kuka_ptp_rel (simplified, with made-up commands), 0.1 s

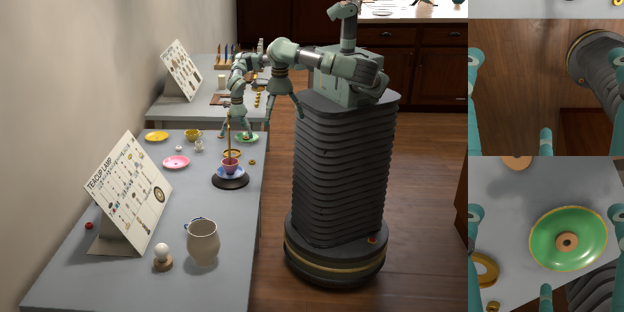R joints 81 49 -91 112 -130 103 40, 450 -240 792, -2 0 -100, -99 15 2, 142, tips 0 -82 147, 71 41 147, -71 41 147. L joints 122 42 -102 89 -110 124 -86, 503 258 1071, 0 0 -100, 0 -100 0, 142, tips 0 82 147, 71 -41 147, -71 -41 147. Torso joints 278. Base. Camera 1242 1590 1704, -34 -82 -47, -92 40 -3

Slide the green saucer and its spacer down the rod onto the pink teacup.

R: PTP_REL {A1 -0.91, A2 -0.22, A3 -0.15, A4 -0.44, A5 -0.48, A6 -0.80, A7 0.25}
